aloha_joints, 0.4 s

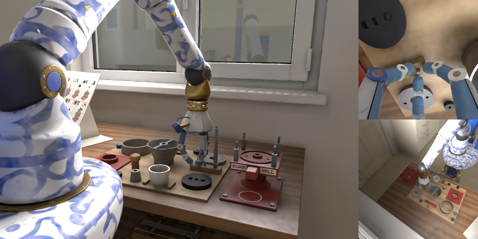R joints -2 44 -18 102 20 38 -73, 520 -92 40, -1 0 -100, 70 71 0, 17, tips 0 -17 146, 15 9 146, -14 8 146. Torso joints 528. Camera -244 -387 352, 89 41 -23, 42 -91 0
[-0.040, 0.762, -0.313, 1.785, 0.355, 0.657, -1.272, 0.12, 0.000, -0.017, 0.146, 0.015, 0.009, 0.146, -0.014, 0.008, 0.146, 0.528]

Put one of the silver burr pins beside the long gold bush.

[-0.039, 0.762, -0.312, 1.786, 0.356, 0.654, -1.274, 0.06, 0.000, -0.012, 0.146, 0.011, 0.007, 0.146, -0.010, 0.006, 0.146, 0.528]
